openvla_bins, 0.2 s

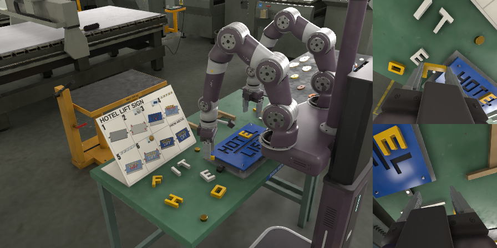R 327 -59 1664, 4 88 48, -64 -35 69, 72. L 93 114 1376, 4 88 48, 29 -47 83, 55. Base. Camera 871, -4 -87 -49

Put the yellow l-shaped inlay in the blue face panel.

143 108 162 129 137 133 196 158 111 155 126 93 108 123 128 128 128
